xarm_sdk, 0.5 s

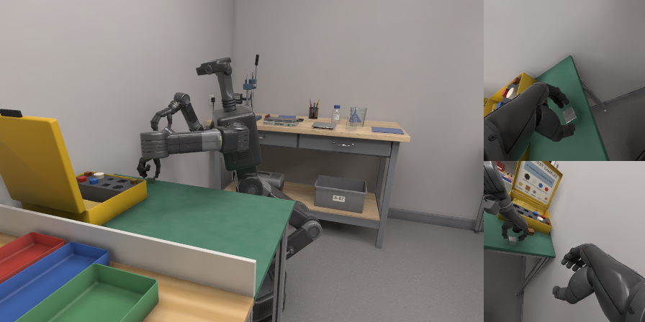R 393 -285 982, 18 21 -96, 83 50 26, 48, tips 15 15 124, 21 78 125, 4 79 125, -13 79 121, -27 81 109. L 436 -10 820, 0 0 -100, -95 31 0, 41, tips 15 -19 124, 24 -75 126, 6 -75 125, -10 -40 66, -21 -39 59. Base. Camera 258 1408 1307, -17 -94 -29, -98 18 2
right.set_servo_cartesian([393.4, -285.3, 982.0, 165.0, -4.7, 122.6])
right.set_gripper_position(429)
right.move_thumb(15.2, 15.1, 124.4)
right.move_index(21.0, 78.5, 125.0)
right.move_middle(3.9, 78.5, 125.4)
right.move_ring(-13.0, 78.7, 121.5)
right.move_little(-27.4, 80.9, 108.8)
left.set_servo_cartesian([435.8, -10.4, 819.5, -179.8, 0.3, -107.9])
left.set_gripper_position(364)
left.move_thumb(15.0, -18.7, 124.4)
left.move_index(24.0, -74.8, 125.8)
left.move_middle(6.2, -75.0, 125.4)
left.move_ring(-9.8, -40.3, 66.0)
left.move_little(-21.1, -39.1, 59.4)
base.move(0.0, 0.0, 0.0)

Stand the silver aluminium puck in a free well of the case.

right.set_servo_cartesian([393.4, -285.4, 982.0, 165.0, -4.7, 122.6])
right.set_gripper_position(430)
right.move_thumb(15.2, 14.9, 124.4)
right.move_middle(3.9, 78.8, 125.4)
right.move_ring(-12.9, 78.0, 121.4)
right.move_little(-27.4, 80.2, 109.6)
left.set_servo_cartesian([435.1, -10.2, 808.0, -179.9, 0.3, -107.9])
left.set_gripper_position(356)
left.move_thumb(15.1, -20.2, 124.4)
left.move_index(23.9, -72.8, 125.8)
left.move_middle(6.2, -73.5, 125.4)
left.move_ring(-9.9, -40.4, 65.9)
left.move_little(-21.5, -39.1, 58.9)
